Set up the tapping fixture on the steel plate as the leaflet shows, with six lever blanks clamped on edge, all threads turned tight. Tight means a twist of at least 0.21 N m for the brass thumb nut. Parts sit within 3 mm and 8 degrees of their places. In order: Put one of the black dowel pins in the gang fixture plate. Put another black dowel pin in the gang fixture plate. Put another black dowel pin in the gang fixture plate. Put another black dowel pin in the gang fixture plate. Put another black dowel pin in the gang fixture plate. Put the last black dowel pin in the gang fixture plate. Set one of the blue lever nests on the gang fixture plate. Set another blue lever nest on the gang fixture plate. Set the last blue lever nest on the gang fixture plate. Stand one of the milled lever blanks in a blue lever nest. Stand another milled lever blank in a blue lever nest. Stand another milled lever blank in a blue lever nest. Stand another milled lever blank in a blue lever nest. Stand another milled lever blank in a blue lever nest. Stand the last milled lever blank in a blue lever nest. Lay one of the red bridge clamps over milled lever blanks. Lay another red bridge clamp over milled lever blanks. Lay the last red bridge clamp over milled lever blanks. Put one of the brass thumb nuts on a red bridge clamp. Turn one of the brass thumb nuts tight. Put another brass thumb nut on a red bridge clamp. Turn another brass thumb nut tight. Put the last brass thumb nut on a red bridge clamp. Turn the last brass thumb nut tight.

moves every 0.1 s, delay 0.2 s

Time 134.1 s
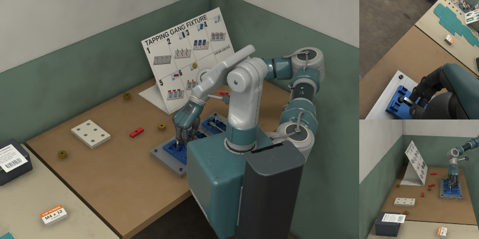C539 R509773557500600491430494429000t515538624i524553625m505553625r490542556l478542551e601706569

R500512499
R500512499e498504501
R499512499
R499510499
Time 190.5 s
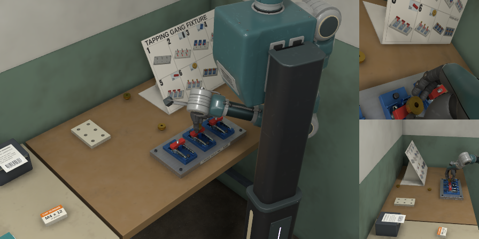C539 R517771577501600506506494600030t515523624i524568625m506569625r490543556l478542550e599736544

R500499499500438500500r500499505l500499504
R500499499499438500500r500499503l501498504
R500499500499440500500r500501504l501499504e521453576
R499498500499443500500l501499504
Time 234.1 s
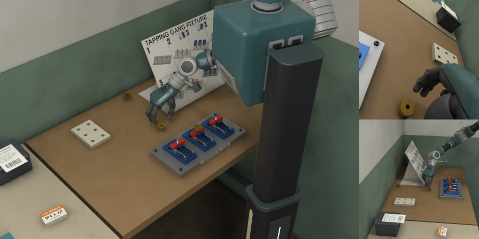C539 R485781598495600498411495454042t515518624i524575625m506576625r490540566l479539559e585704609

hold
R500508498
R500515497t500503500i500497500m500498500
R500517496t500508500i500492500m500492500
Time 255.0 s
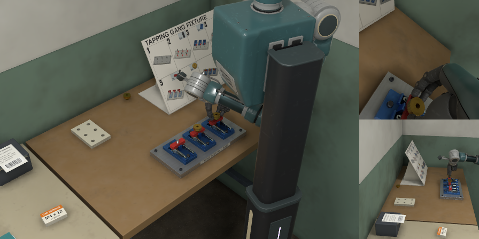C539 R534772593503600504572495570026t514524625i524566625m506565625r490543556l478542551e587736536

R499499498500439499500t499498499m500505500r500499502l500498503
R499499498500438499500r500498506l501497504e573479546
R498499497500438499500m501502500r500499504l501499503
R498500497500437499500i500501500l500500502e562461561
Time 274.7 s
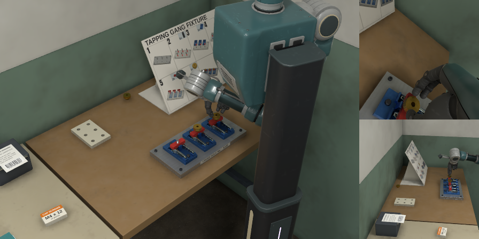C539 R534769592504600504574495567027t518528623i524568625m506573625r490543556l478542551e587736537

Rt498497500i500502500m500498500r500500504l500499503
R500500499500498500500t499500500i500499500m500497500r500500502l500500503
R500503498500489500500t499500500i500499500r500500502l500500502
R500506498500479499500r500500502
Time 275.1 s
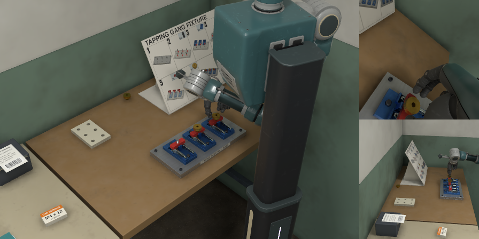C539 R534769592503600504574495567037t516521624i524573625m506574625r490541562l478540556e587736537

R501505498500474499500r500500502
R501503498500474500500t500502500i500497500m500498500r500500502l501499502
R500504498500483501500t500503500i500498500m500499500l501499501
R499506499t501512498i499495499m500495499r500500499l501500499
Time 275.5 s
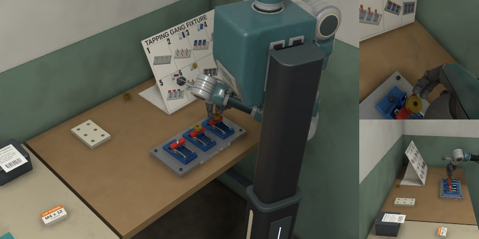C539 R534770592503600504552495585035t515522624i524571625m506572625r490541564l478540558e595736539

R499505499501500500500t500503500i500499500m500496500r500500501l500500501
Rt499503500i500501500m500501500l500500501
R499501499500501500500t500502500i500498500m500498500r500500501l500500501
R499500499t501518495i499490498m500491497r500500498l500500498
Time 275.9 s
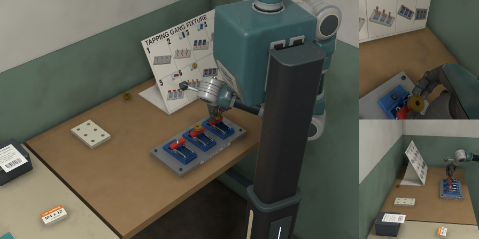C539 R534772592502600505543494590026t516528624i524569625m506569625r490541565l479539559e601736540

R499500499500502500500t503530488i498483495m499484494r500500497l501500497
R499500499500503500500t504533485i498482494m499482493r500500497
R499499499500504500500t504533485i498481494m499481493r500500497l501501497
R499499499500504500500r500500497e496501502
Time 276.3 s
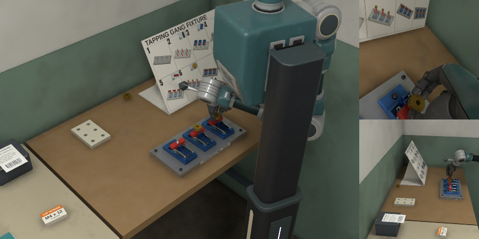C539 R534772592502600505545495589021t515532623i524567625m506568625r490540564l479539558e600736540

R499499499500505500500i497481494r500500497l500500498
R499500499500505500500m500482492r500500497l500500498
R499500499500505500500
R500500499500505500500t506531486i497484494m500483493r500501497l500501498
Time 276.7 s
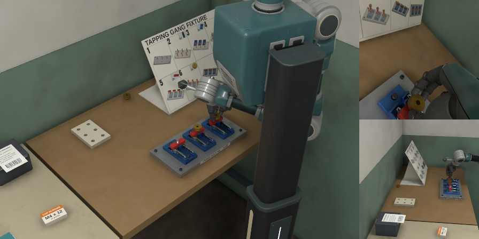C539 R534772592502600505550495586020t514532623i525566625m505568625r490540560l479540555e598737540

R500500499500505500500t506529487i497484495l500501498
R500500499500505500500i497485495m500484493
R500500499500505500500t506528488r499501499l500501499
R500500499500505500500t507528488l500501499
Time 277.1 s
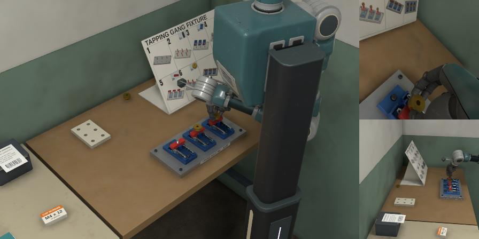C539 R534772592503600504556495583020t513532623i525566625m505568625r490541557l479541552e596737539

R500500498500506500500
R500500498500506500500m500485494r500501499
R500500498500506500500
R500500498500505500500
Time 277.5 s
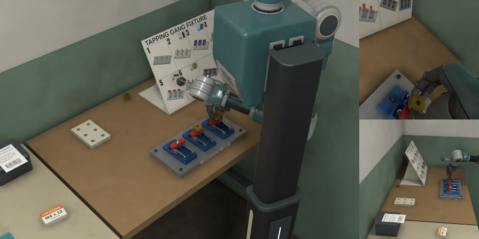C539 R534772592503600504562495579020t512532623i524566625m506568625r490542557l478542551e593737538

R500500498500505500500t510527488m499484493
R500500498500506500500
R500500498500506500500
R500500498500506500500t511528488m500483493
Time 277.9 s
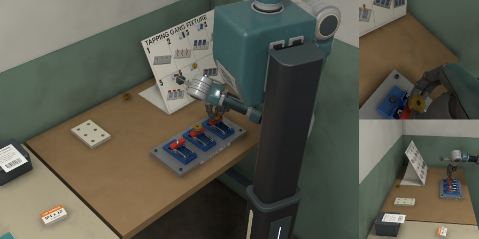C539 R533772592503600504567495575020t512532623i525566625m506568625r490543556l478542551e591737537

R500500498500506499500e496500504
R500500498500506500500t512529488i496484495
hold
R500500498500502500500
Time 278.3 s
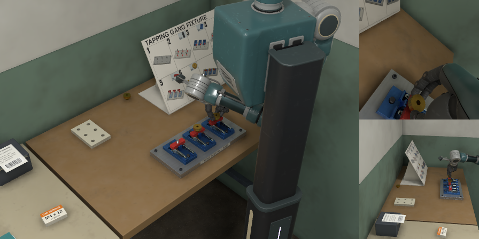C539 R533772592504600504572495569020t512532623i525566625m506568625r490543556l478542551e589736537

hold
hold
R500496498t507515495i498492498m500491497
R501493498t500499500i500499500m500499500
R500490498i500501500m500501500
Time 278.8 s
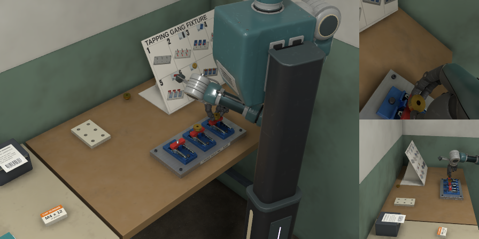C539 R533772592504600504573495568020t512532623i524566625m506568625r490543556l478542551e588736538

R500489498t500499500i500501500m500501500
R499491499t500499500i500501500m500502500
R500496500t501492501i500505500m500506500r500499502l500499502
Rt502491501i499505500r500499504l501498503
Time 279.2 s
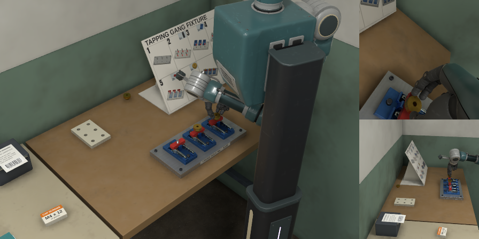C539 R534769592504600504573495568023t512530623i524567625m507569625r490543556l478542551e588736538

Rt503493501m500502500r500497505l501498505
Rr500499506l500499503
Ri500501500
R499498500t501498500i500502500m500501500r500501503l500500502e498500497
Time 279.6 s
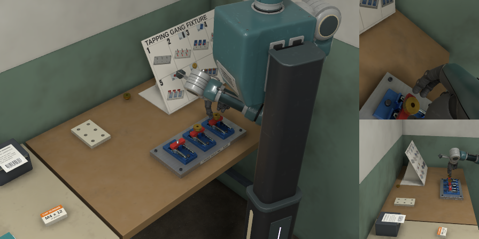C539 R534768592504600504573495568037t513522624i524572625m507575625r490541560l479540554e587736538

R501491506t500498500i500503500r500500502e494499496
R503485514t500498500i500502500r500500502e492499500
R506487532m500501500l500500502e496500520
R508494547e500501536
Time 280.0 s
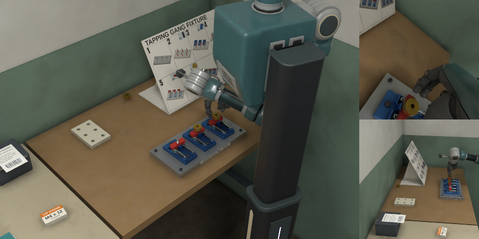C539 R534767593504600504573495568040t515520625i524574626m507575625r490541564l478539557e586736537

R510499554e501500539
R509501550l501500501e500498532
R507501537
R505501524
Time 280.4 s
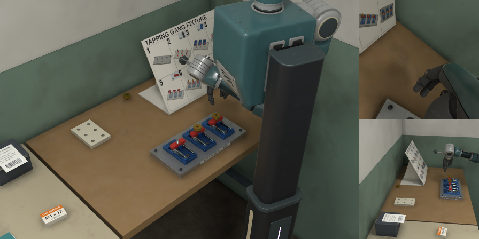C539 R537764610504600503573495568042t515519625i524575626m507575626r490541566l478539559e586736548

R502500510
hold
hold
R499500499
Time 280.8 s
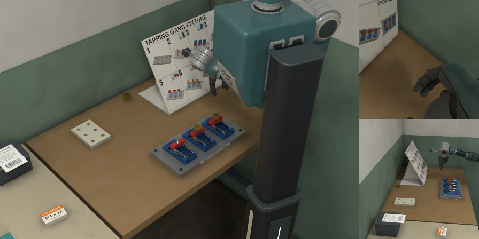C539 R539765621504600503573495568042t515519625i524575626m507575626r490541566l479539559e585735555

hold
B500499503
B501498510
R500499499 B502495522
B503492535
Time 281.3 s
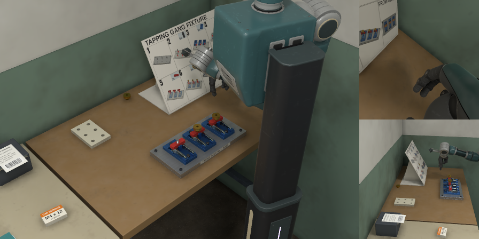C539 R539765621504600503573495568042t515519625i524575626m507575626r490541566l479539559e585735555

B505489547
B506487556
B507485564
B507483572
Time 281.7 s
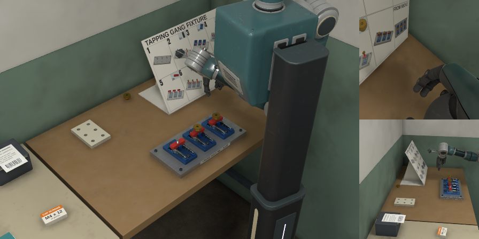C539 R532765621503600504567495574042t515519625i524575626m507575626r490541566l479539559e584735559

B508482578
B509482581
B509481583
B509481583
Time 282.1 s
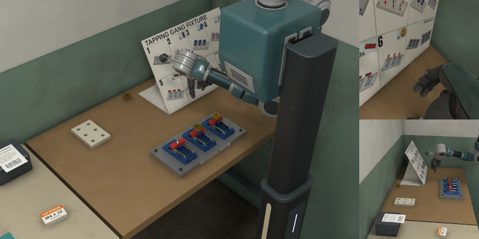C539 R516765619502600504551495586042t515519625i524575626m507575626r490541566l479539559e579735568

B509481582
B508483578
B508484573
B507485565
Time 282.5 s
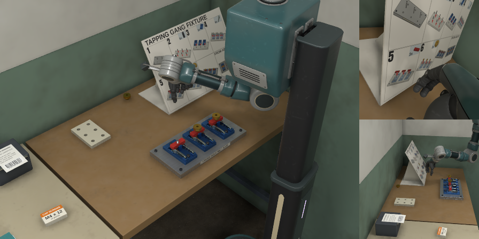C539 R498765612501600505530495595042t515519625i524575626m507575626r490541566l479539559e571735578

B506487557
B504489547
B503492536
B502494524
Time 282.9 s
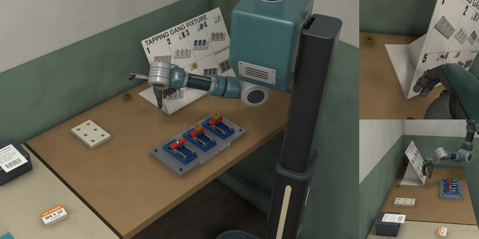C539 R484765604500600505511495599042t515519625i524575626m507575626r490541566l479539559e563735584

B501497512
hold
hold
R495502507500500499500 B500500500
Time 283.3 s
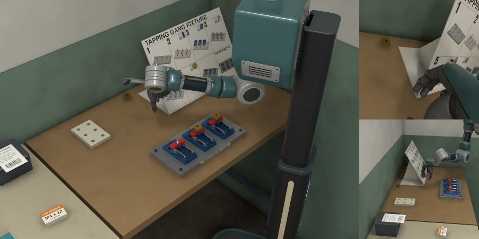C539 R480765599500600505503495600042t515519625i524575626m507575626r490541566l479539559e559735586

R489504516
R481507529500500497500
R476510536500501496500
R472511541500501496500
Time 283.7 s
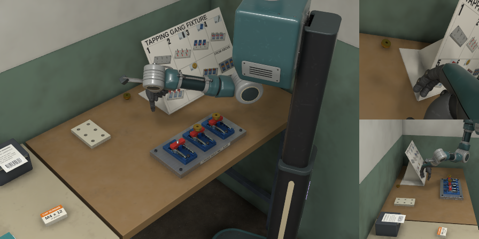C539 R478766603501600505503495600042t515519625i524575626m507575626r490541566l479539559e557735587

R472511542500500496500
R472511543500500497500
R472511543500500497500
R471511542500501496500e464479521
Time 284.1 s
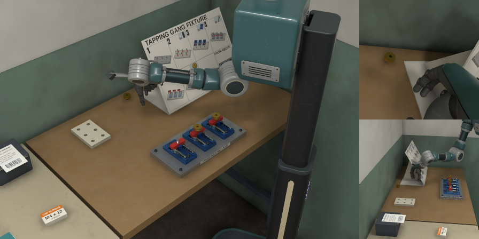C539 R467770619507600504503495600042t515519625i524575626m507575626r490541566l479539559e546731593

R472511541501501496500e462475521
R475511538501500497500
R479511531500500498500
R486511520500500499500
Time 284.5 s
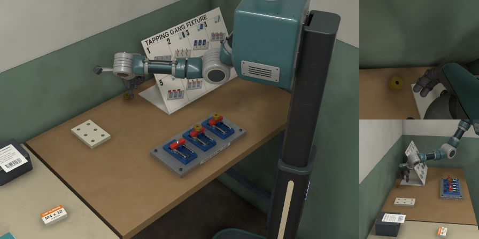C539 R455776636513599504504495600042t515519625i524575626m507575626r490541566l479539559e532723602

R493511510
R499507503
hold
hold
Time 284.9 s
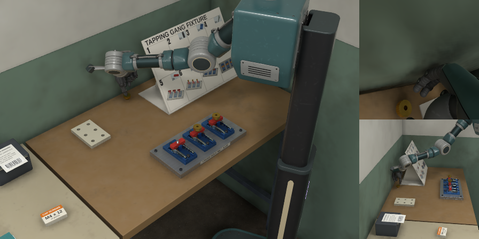C539 R449781646516599504504495600042t515519625i524575626m507575626r490541566l479539559e522715605

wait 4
R501499498
hold
hold
hold
R501506497500500499500
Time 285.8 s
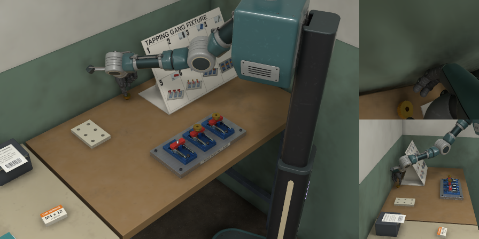C539 R449781647515599505504495600042t515519625i524575626m507575626r490541566l479539559e522715605

R501513496t500503500i500497500m500497500
R500516496t500509500i500491500m500491500
R500513497t500502500i500499500m500499500
R501507498t501508499i500496499m500496499r500500499l500500499
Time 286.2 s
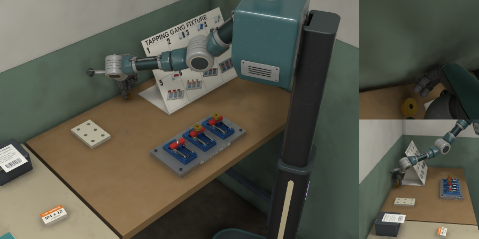C539 R449785646516599504504495600039t515520625i524574626m507574626r490541566l479539559e520714604

Rt500503500i500495500m500496500r500499500l500499500
R501499499t500504500i500495500
Rt500503500i500496500m500498500r500500501l500500501
Rt500505499i500499499m500498499
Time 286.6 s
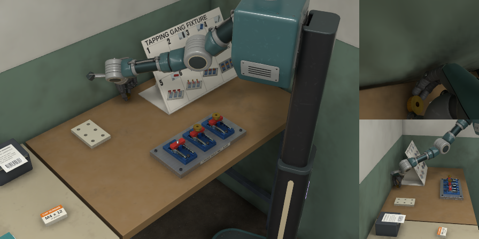C539 R449788645516599504504495600026t515527624i524567625m507568626r490540566l479539559e518713603

Rt501511497i499496499m499496498r500501498l500501498
Rt501517495i499494498m499492497r500500497l501500497
Ri499493498r500500497l501500497
R501497499500499500500i499492498m500491497r500500497l501501497
R502489496500494500500r500500497l501500498
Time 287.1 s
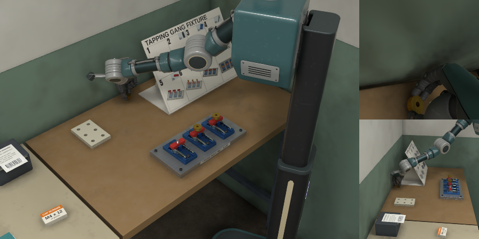C539 R449788645516599504504495600022t515529624i524566625m506567625r490540564l479539557e518713603

R505480492501487500500r500500497l500500498
R510481486501476500500r500500497l500500498
R513486480501466500500
R515491475500459500500t501516495r500501497l500501498e559523522
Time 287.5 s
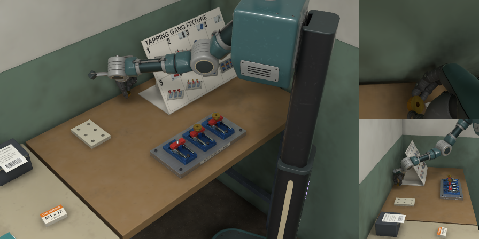C539 R450783644516599507491495599022t515529624i524565625m506567625r490540561l479540555e524718604

R516492473500455500500e559514530
R517494472500452499500e556505533
R517495472500452500500r499501499l500501499e550497534
R516494472500452500500e544489539
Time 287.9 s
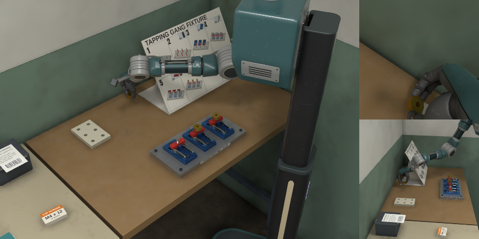C539 R456780635510599514438495578022t515529624i524565625m506567625r490541558l479541552e547727612

R516494473500452500500e536482543
R516494473500452500500r500501499l500501499e527475546
R516495474500452500500
R516494474499452500500
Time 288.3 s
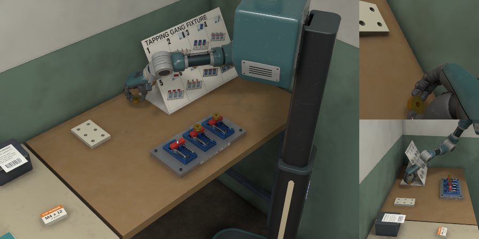C539 R462778624499598517403495522022t515529624i524565625m506567625r490542557l478542552e566724626

R516494475499453500500
R515494477499454500500
R514494479500456500500
R513494480500458500500e481471520
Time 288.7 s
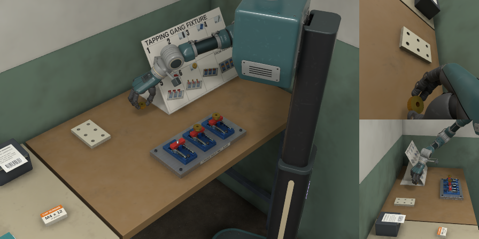C539 R469776613489599513410496456022t515529624i524565625m506567625r490542556l478542551e570711644

R513494479500458500500e482483509
R513494478500456500500
R513494477500454499500
R513494476500453499500
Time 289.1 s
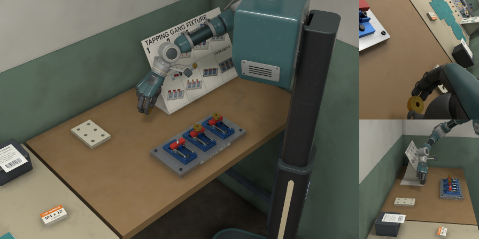C539 R474774604484599504451496413022t515529624i524565625m506567625r490542556l478542551e564699653

R513494475500453499500
R513494475500452499500
R513494475500452499500
R512494475500452499500
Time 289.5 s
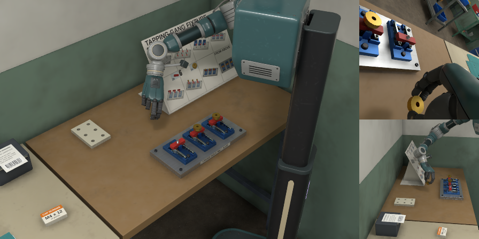C539 R481772594485599493515495401022t515529624i524565625m506567625r490542556l478542551e554699650

R513494474500453500500e459498481
R513494474501452500500e458496479
R513494475501452500500e458494477
R512494474501452499500e458493473
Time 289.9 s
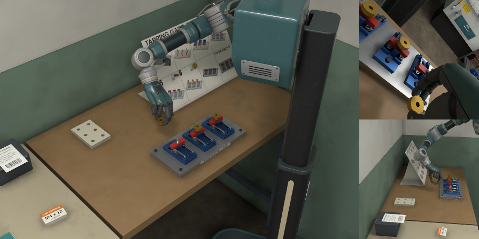C539 R487770584492598484573495432022t515529624i524565625m506567625r490542556l478542551e539700643

R512494474501453499500e461493471
R513494473501453500500e465495469
R514494473501453500500e466493468
R514494473501454500500e465486467
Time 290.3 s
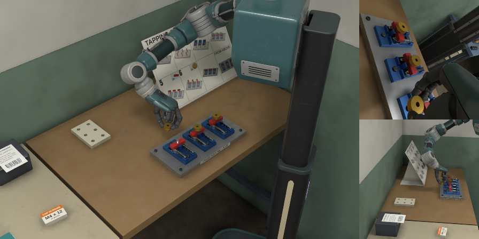C539 R492768574504598483600495493022t515529624i524565625m506567625r490542556l478542551e523698633

R513495475501457500500e469486468
R511498479500464500500e478492471
R508504485500475500500e487499478
R505507492500486500500
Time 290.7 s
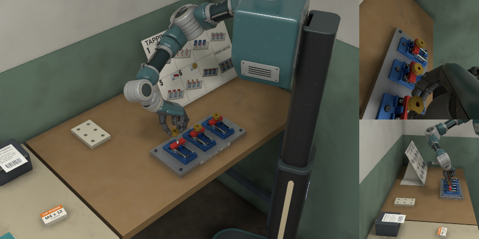C539 R498766564513599489585495553022t515529624i524565625m506567625r490542556l478542551e510694621

R503506496500494500500
hold
hold
hold
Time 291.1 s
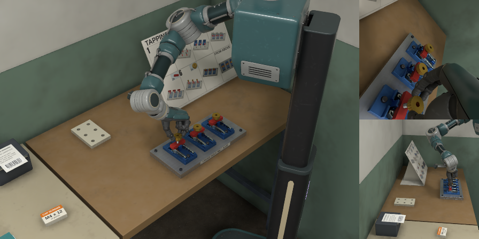C539 R500768561515599491573495568022t515529624i524565625m506567625r490542556l478542551e506694614

R500500500502500501500
R500501501504500501500e495494496
R500502501e493491496
R500502499e494492497
R500505499e497498497
